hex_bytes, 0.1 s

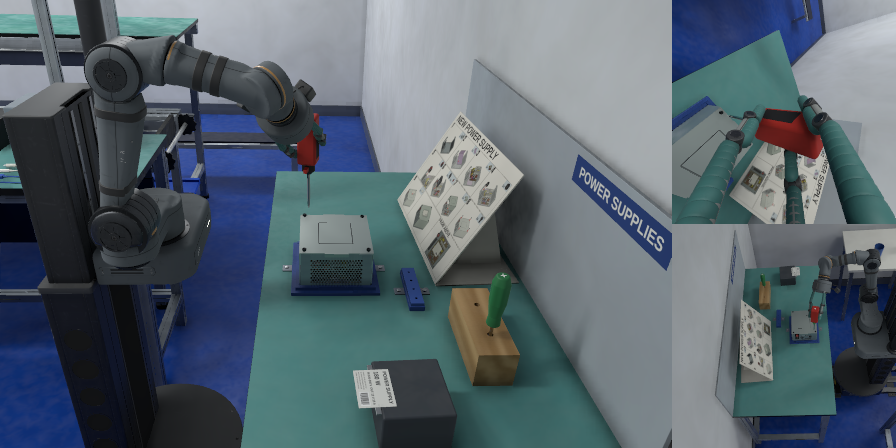R -56 410 1123, 18 58 80, -39 -70 60, 59. Base. Camera 688, 1 48 88, 100 -3 0

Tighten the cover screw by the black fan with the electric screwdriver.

8148027FB8008008009C7800800800
